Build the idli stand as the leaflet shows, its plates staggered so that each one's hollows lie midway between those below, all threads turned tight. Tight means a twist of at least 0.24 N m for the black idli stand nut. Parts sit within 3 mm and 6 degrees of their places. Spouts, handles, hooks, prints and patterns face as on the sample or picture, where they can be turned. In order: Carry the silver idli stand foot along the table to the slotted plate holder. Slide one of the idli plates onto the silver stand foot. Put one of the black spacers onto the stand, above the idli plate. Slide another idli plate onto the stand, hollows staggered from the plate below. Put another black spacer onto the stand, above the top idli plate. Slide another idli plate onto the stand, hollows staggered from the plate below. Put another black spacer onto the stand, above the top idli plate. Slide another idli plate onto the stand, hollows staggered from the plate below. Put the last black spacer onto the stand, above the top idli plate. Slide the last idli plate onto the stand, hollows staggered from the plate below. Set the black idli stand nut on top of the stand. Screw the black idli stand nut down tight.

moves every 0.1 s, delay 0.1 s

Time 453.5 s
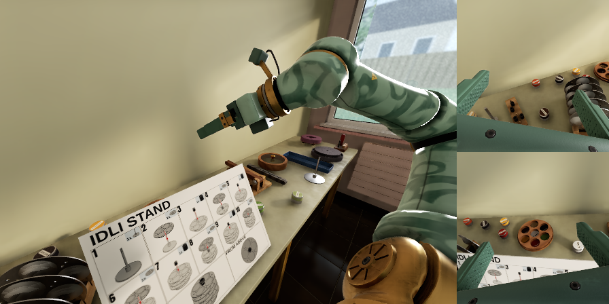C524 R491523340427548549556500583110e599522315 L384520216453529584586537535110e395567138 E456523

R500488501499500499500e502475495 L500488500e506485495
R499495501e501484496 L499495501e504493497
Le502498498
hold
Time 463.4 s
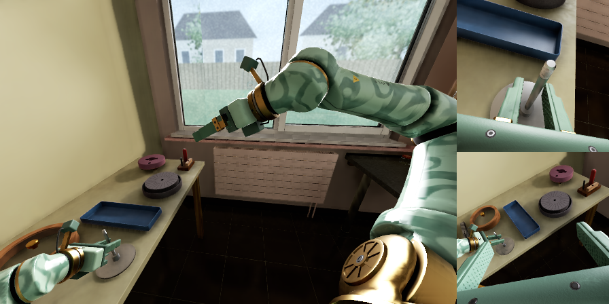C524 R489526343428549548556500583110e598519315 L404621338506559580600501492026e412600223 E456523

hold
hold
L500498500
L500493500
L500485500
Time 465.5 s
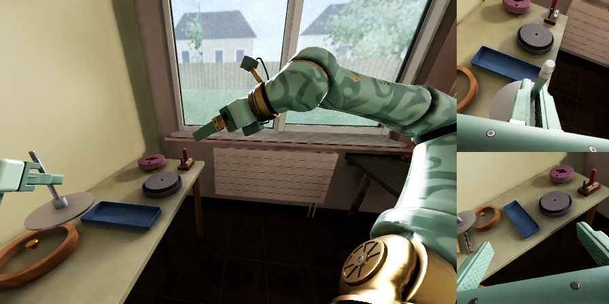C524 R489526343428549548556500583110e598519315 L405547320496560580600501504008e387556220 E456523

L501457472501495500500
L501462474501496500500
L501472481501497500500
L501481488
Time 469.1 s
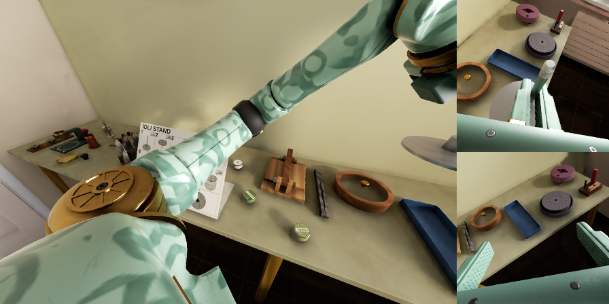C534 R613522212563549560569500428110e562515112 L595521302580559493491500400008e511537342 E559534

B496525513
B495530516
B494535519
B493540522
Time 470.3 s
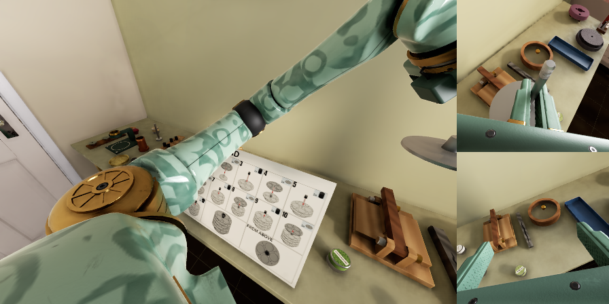C534 R613522212563550560569500428110e563515108 L595521302580559493491500400008e514537339 E559534

B490556530
B490555530
B490552528
B491549527
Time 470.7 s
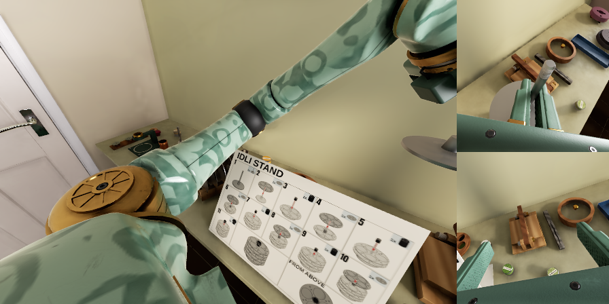C534 R613522212563550560569500428110e563515108 L595521302580559493491500400008e514537339 E559534

B492545525
B493542522
B494537520
B495532518
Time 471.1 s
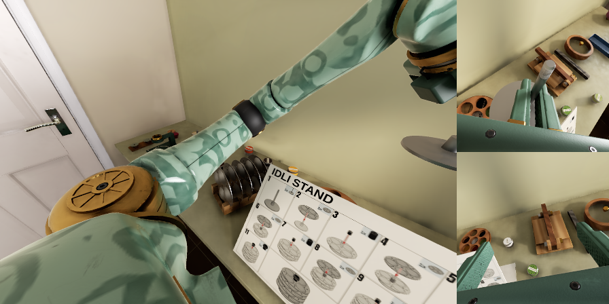C534 R613522212563550560569500428110e563515109 L595521302580559493491500400008e513537339 E559534

B495527515
B496521511
B498514508
B499508504
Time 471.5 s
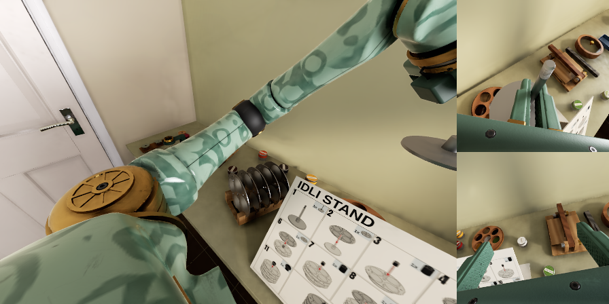C534 R613522212563549560569500428110e563515111 L595521302580559493491500400008e511537341 E559534

hold
hold
hold
hold
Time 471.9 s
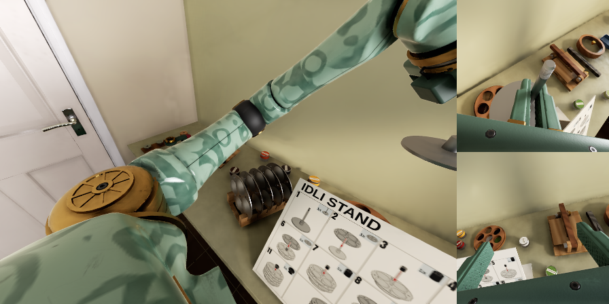C534 R613522212563549560569500428110e562515112 L595521302580559493491500400008e511537342 E559534

hold
L494500503499500499500
L487503507497500498500
L477507514495501497500
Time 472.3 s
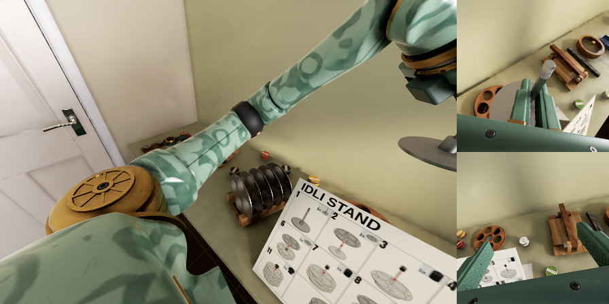C534 R613522212563549560569500428110e562515112 L594522303581558492491499400008e510538342 E559534

L468510521494501496500
L462511526494501496500
L458511528494501497500
L456511528495500497500
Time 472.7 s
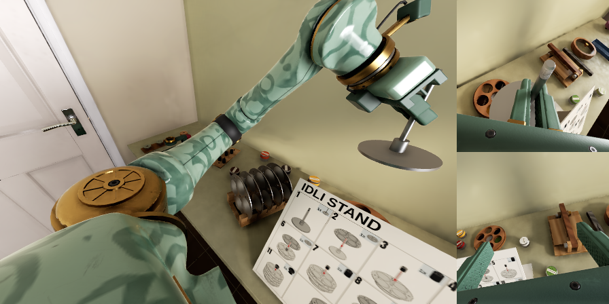C534 R613522212563549560569500428110e562515111 L580527312583553485489490401008e497549350 E559534

L456511528495500497500e451526509
L456510528496500498500e449524506
L456510527497499498500e448519502
L455511526497498499500
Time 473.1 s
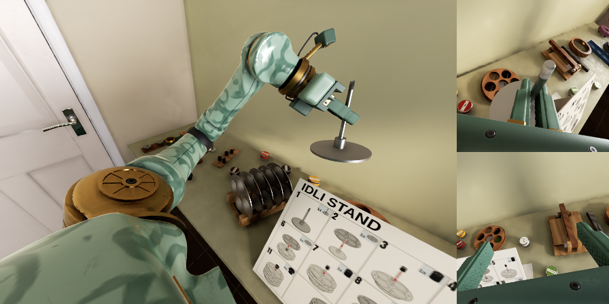C534 R613522212563549560569500428110e562515111 L563532324585549482488484402008e475561354 E559534

L454511526498498499500
L454511526499498499500e448515490
L455513525499498500500e458520486
L456515524499498500500e467525482
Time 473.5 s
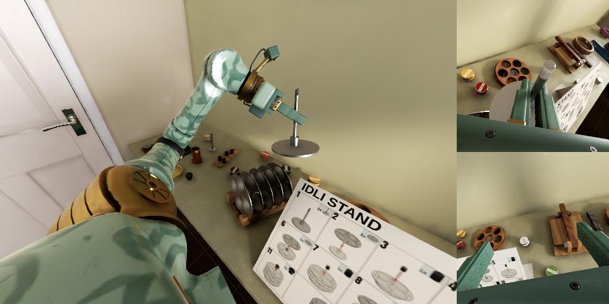C534 R613522212563549560569500428110e562515111 L541538337586548483491481402008e451567352 E559534

L455516524499497500500e474528479
L455518523500497501500
L455520522500497501500
L456523520500496501500
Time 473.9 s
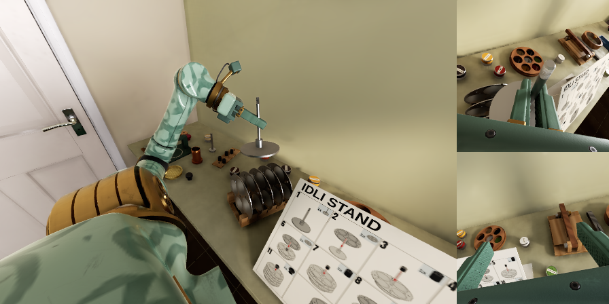C534 R613522212563549560569500428110e563515111 L521547348586549486495481402008e438579343 E559534

L457525519501496501500
L457527517502496501500
L458530515502495502500
L460534512502495502500
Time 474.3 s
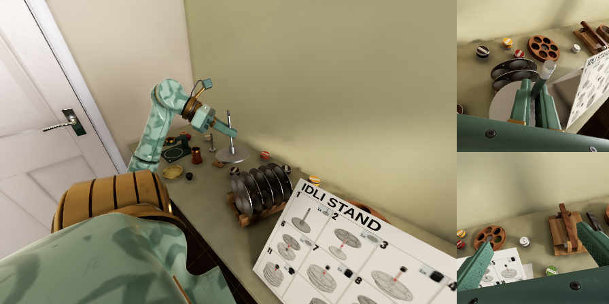C534 R613522212563549560569500428110e562515111 L502559356586551494502484401008e428588332 E559534

L461537510503495502500
L463539508504495503500e484518461
L466541505504494503500
L470544502504494503500
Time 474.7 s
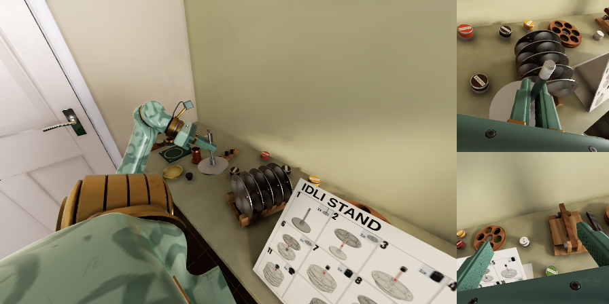C534 R613522212563549560569500428110e563515111 L488573360584555503510490401008e419596315 E559534

L473546499505494503500
L477546498504495503500
L484545497503497503500e503513464
L491543498e507512473
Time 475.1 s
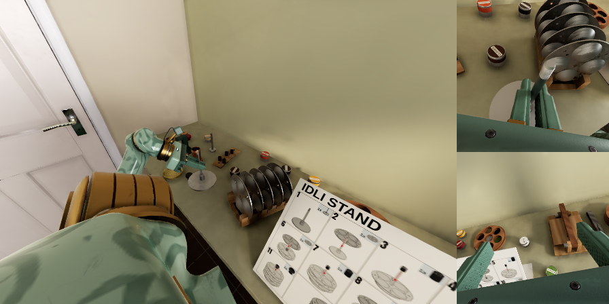C534 R613522212563549560569500428110e563515111 L475596361580558515519499402008e416603296 E559534

L497538499
L499528499
L499516498
L499506498
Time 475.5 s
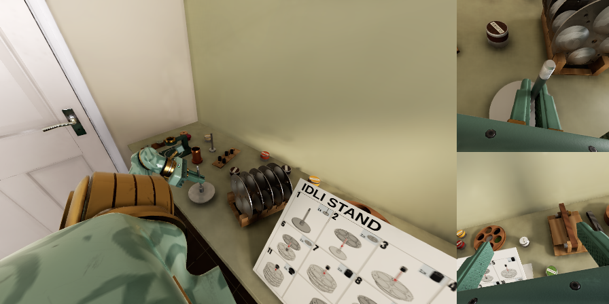C534 R613522212563549560569500428110e562515111 L474611361580558516520500402008e419607286 E559534

hold
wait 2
L500498500
L500499500
L499501500
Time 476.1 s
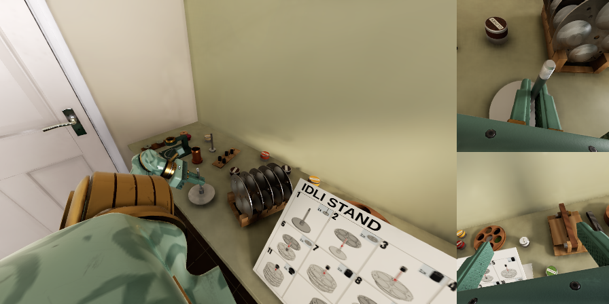C534 R613522212563549560569500428110e563515111 L474614361579559516520500402008e419607286 E559534

L499502499
L499502499
L499502499
L500503499
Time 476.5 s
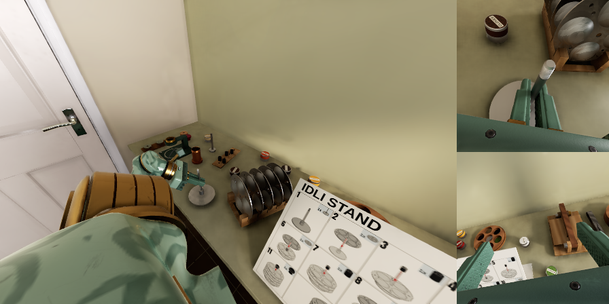C534 R613522212563549560569500428110e563515111 L474615361579559516520500402008e419607285 E559534

L500504499
L499503499
L499503500
L499504500
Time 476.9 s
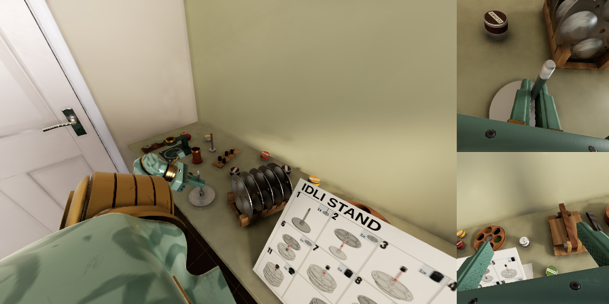C534 R613522212563549560569500428110e562515111 L474617360580559516520500402008e420608284 E559534

L499498500
hold
hold
hold
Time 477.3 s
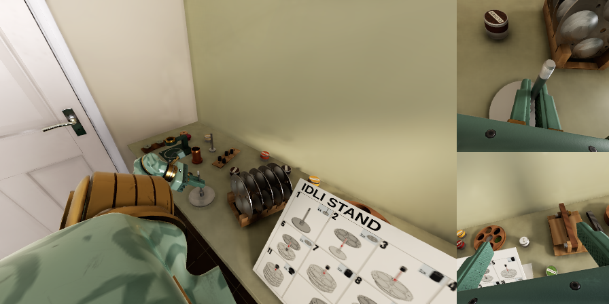C534 R613522212563549560569500428110e563515111 L474617361579559516520499402008e419607284 E559534

L500498499
hold
hold
hold
L499499499500499500522
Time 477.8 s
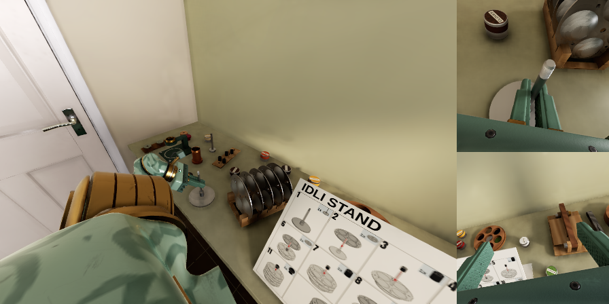C534 R613522212563549560569500428110e563515111 L474618361579559516520500402008e419608284 E559534

L500501500
hold
hold
hold
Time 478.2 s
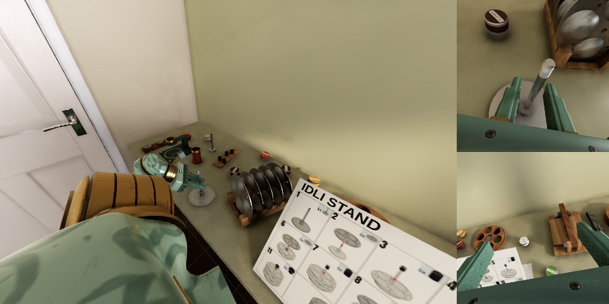C534 R613522212563549560569500428110e563515112 L474618361579559516520500402030e420608284 E559534

L496497498
L491494497
L482489497
L471482498499499501492
